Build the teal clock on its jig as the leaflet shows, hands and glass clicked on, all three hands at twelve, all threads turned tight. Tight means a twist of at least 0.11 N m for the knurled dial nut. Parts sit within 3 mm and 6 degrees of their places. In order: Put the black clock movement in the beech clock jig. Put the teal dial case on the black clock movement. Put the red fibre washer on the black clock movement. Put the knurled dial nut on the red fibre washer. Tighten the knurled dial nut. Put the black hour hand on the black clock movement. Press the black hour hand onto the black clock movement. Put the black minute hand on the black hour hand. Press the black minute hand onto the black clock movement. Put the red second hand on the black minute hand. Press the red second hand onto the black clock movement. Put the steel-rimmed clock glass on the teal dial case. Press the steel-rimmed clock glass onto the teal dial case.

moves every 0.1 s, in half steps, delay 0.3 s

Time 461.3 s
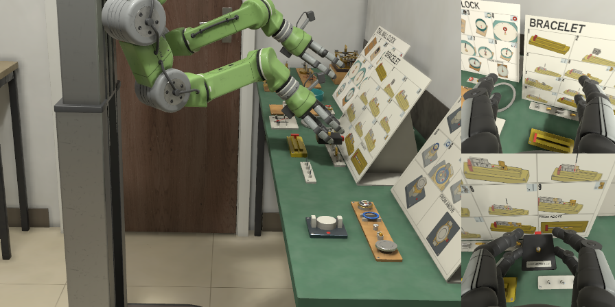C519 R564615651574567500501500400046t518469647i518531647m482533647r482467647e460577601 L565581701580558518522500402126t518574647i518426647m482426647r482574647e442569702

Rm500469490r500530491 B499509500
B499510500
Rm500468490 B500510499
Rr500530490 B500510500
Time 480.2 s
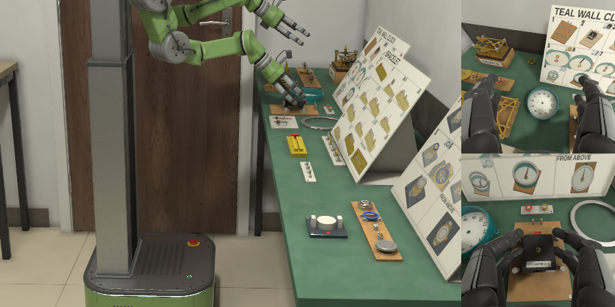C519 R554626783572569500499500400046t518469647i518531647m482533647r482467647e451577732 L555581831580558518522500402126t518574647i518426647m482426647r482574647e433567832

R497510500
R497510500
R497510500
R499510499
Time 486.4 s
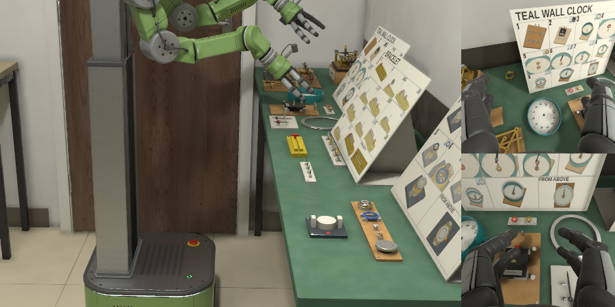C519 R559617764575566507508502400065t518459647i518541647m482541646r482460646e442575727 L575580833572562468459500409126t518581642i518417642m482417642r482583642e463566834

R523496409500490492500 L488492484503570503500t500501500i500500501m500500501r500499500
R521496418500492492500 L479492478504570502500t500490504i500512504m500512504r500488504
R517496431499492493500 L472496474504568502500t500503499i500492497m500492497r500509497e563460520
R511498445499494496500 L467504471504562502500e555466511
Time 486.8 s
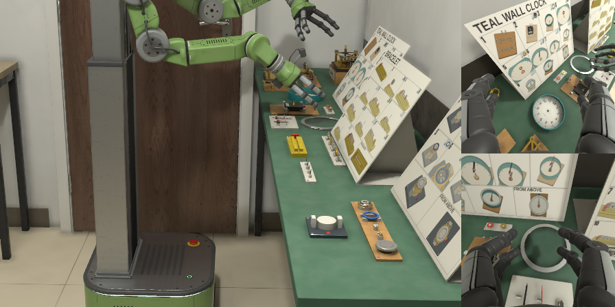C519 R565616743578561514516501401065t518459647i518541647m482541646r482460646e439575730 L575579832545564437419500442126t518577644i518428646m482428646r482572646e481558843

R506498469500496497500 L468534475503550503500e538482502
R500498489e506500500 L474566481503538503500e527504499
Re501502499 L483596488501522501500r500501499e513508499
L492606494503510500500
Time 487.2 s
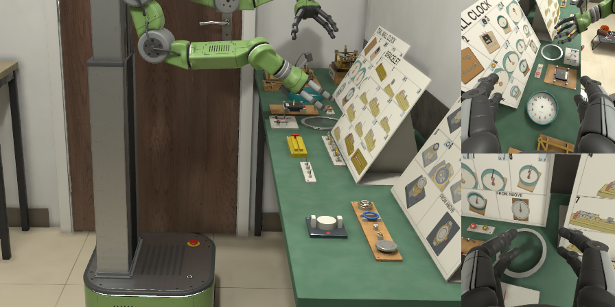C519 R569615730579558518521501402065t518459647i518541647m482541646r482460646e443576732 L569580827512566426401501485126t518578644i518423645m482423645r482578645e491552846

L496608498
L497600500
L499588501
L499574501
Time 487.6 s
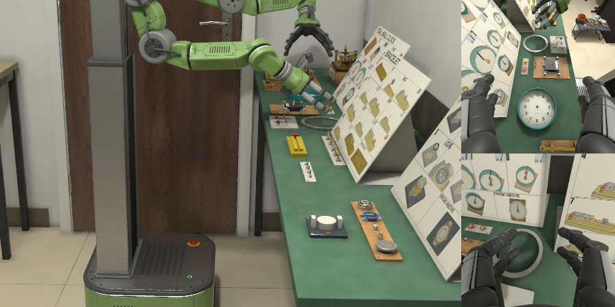C519 R569615729580558518522501402065t518459647i518541647m482541646r482460646e443576732 L566603825500567425400500500126t518579644i518421644m482421644r482579643e494556845

L497556500
L499542499
L499522499
hold
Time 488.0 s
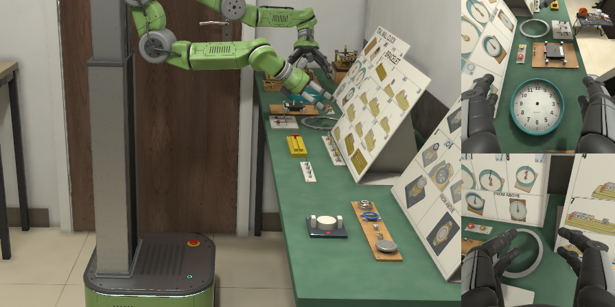C519 R569615730580558518522501402065t518459647i518541647m482541646r482460646e443576732 L566618825500567426400499500126t518579644i518421644m482421644r482579643e495560846

hold
hold
hold
hold
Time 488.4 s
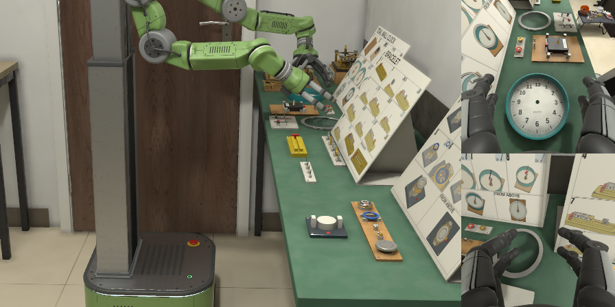C519 R569615730580558518522501402065t518459647i518541647m482541646r482460646e443576732 L566622825501567426400500499126t518579644i518421644m482421644r482579643e495560846

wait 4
L497498497
hold
L499498499
hold
hold
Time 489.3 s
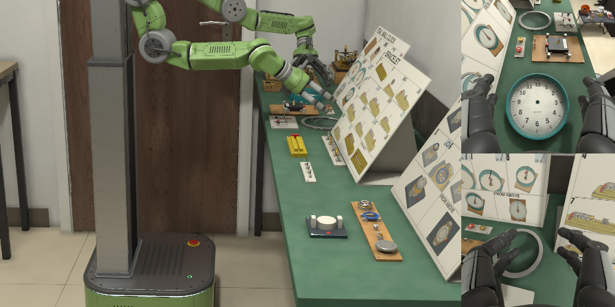C519 R569615729580558518522501402065t518459647i518541647m482541646r482460646e443576732 L566622825501567426400500499126t518579644i518421644m482421644r482579643e495561846

Rt500495501i500505501m500505501r500494501
Rt500484503i500516503m500515503r500484503
Rt500475502i500526502m500526502r500473502
Rt500476500i500528499m500527499r500472499
Rt500480497m500519497
hold
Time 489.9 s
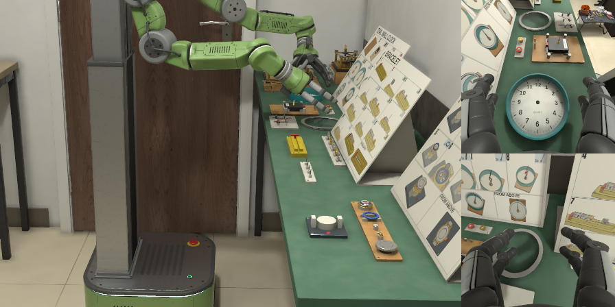C519 R569615730580558518522501402094t518444649i518555650m482555649r482445649e443576732 L566622825501567426400500499126t518579644i518421644m482421644r482579643e495560846

Rm500504499
Rt500499500
Rt500501500 L497502500
L497518500
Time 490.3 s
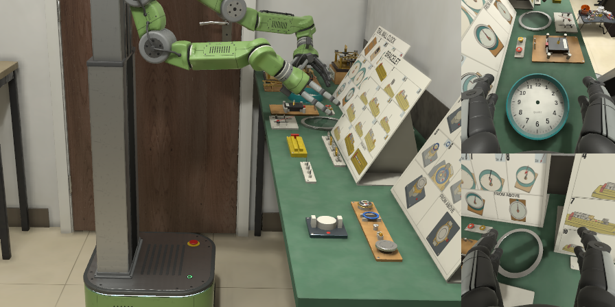C519 R569615729580558518522501402126t518425647i518573647m482573647r482427647e443576732 L566622825501567426400500499126t518579644i518421644m482421644r482579643e495560846

L496536501
Re503498500 L497536500e510514504
L499526501500500500500t500495503i500503502m500503502r500498502
L500514500t500490503i500509503m500509503r500493503
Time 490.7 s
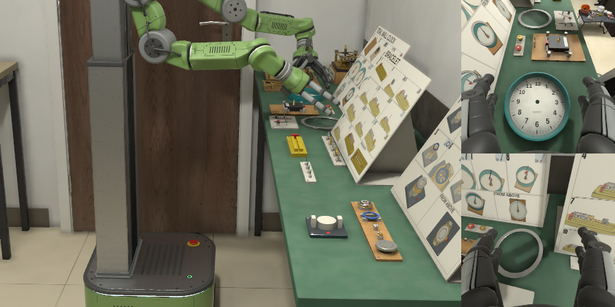C519 R569615729580558518522501402126t518426647i518573647m482574647r482427647e443576732 L566626825501567426400500499126t518579644i518421644m482421644r482579643e496561846

L499506499t500488502i500512502m500512502r500488503
L496502498t500497501i500507502m500507502r500493502
Lt500488504i500523506m500523506r500476506
Lt500473506i500544505m500546506r500454506
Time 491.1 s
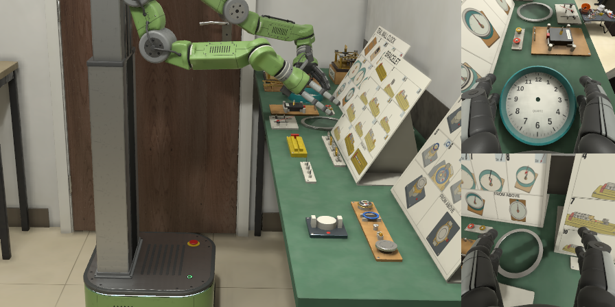C519 R569615730580558518522501402126t518426647i518573647m482574647r482427647e443576732 L566630825500567426400500499126t518570647i518429646m482428646r482574646e497562847

Lt500460503i500560498m500564500r500437500
Li500548495r500439500
Lt500487500i500521497m500556502r500445502
Lt500532496i500451498m500505499r500494500
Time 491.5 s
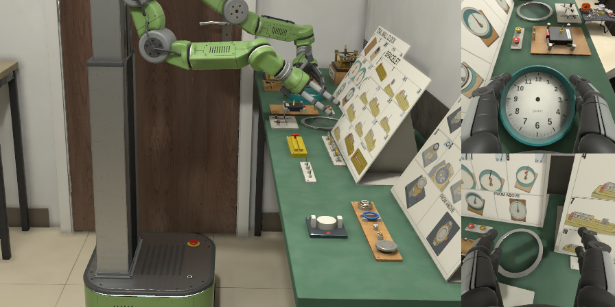C519 R569615729580558518522501402126t518426647i518573647m482574647r482427647e443576732 L566630825501567426400500499062t518545652i518467652m482431647r482570647e497562847

Lt500536496i500443499m500503499r500495500
Lm500504498r500494499
Lm500506500
Lt500504499m500508501r500493501
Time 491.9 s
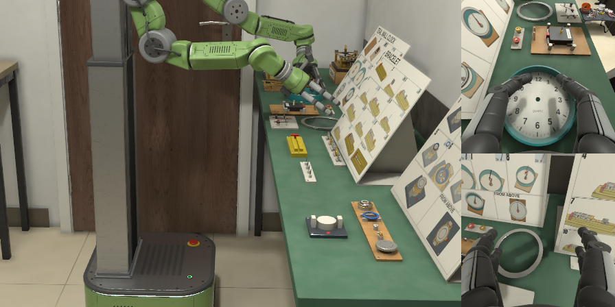C519 R569615729580558518522501402126t518426647i518573647m482574647r482427647e443576732 L566630825500567426400500499085t518556650i518455651m482429646r482571646e497562847

Lr500492502
Lt500501500m500509503
Rt500502500i500499499m500498500r500502500 L499496499m500510503r500491503
Rt500504501i500495501m500494502r500506502 L499474499t500499500m500510504r500490504
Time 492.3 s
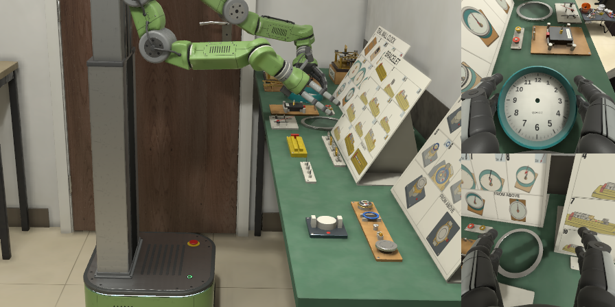C519 R569615730580558518522501402126t518426647i518573647m482574647r482427647e443576732 L566630825500567426400500499118t518568647i518434647m482429644r482570644e497562847

Rt500501500i500500499m500499500r500501500 L497446497500498500500m500511504r500489504
Rt500503500i500498500m500497500r500502500 L495432489499488499500m500511504r500488504e462512486
Rt500510503i500485504m500485504r500515504 L489430477499476499500m500512504e441524476
Rt500500499i500499500m500501500r500499500e501502499 L482450461499462501500m500513504r500487504e417534463
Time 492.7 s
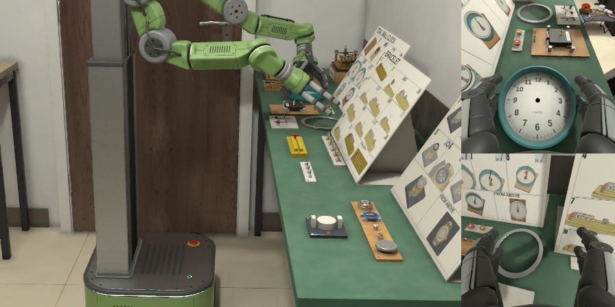C519 R569615730580558518522501402126t518429647i518570647m482571648r482430648e443576732 L566625825501567426400500498117t518567647i518434647m482429645r482570645e495562846

Rt500502499i500498499m500498499r500502499 L478476449499450501500m500514504e398540454
Rt500500498i500502497m500503497 L476494437499440501500m500515504r500486504e381542448
Rt500504499i500498498m500499498r500501498 L476496434499434499500r500485504e371534446
Rt500504500i500497499m500498499r500502499 L474500433499430499500m500516504r500484504e371524455
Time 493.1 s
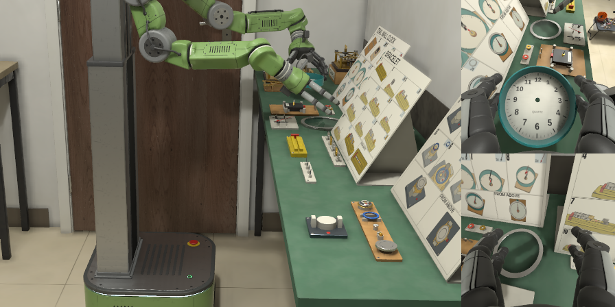C519 R569615730580558518522501402118t518432647i518566648m482567649r482434649e443576732 L564615818520567429404500473117t518567647i518434647m482429646r482570646e478569839

Rt500505500i500495500m500496500r500504500 L474500433500430500500e376512469
Ri500495500m500496500r500504500 L476500432500430500500m500517504r500483504e394502488
Rt500504500i500494500m500494500r500506500 L477500433499430499500m500518504r500482504e416496508
Rt500505500i500495500r500504500 L477500436499434499500
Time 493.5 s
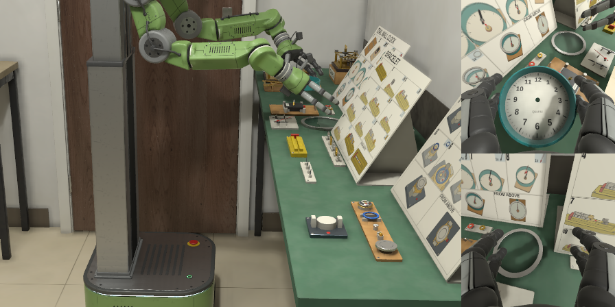C519 R569615729580558518522501402109t518437647i518563646m482564647r482436647e443576732 L560615804551568447428499430117t518567647i518434647m482430646r482570646e451574829

Rt500502500i500495500m500496500r500504500 L479498437500440497500m500519504r500481504
Rt500506500i500494500m500496500r500504500 L484498440500444497500m500520504r500480504
Rt500501500m500495500r500504500 L486500447499448499500
Rt500507500i500494500r500504500 L490504457499456499500m500521504r500479504
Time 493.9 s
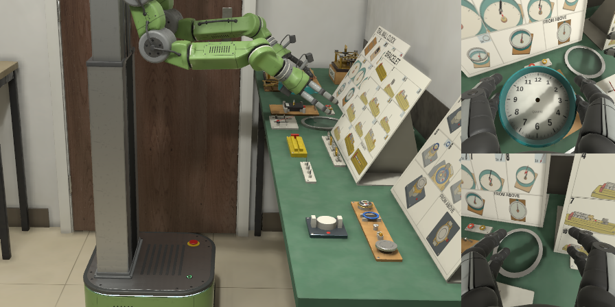C519 R569615729580558518522501402097t518442647i518556646m482558647r482442647e443576732 L556615790571568480473500404117t518567647i518434647m482430646r482570646e440573833

Rt500502500m500495500r500505500 L493514473499470499500m500522504
Rt500507500i500494500m500495500 L496516487500484500500r500478504
Rt500506500m500495500r500505500 Lm500523504
Rt500502500m500495500r500505500 L496500501r500477504
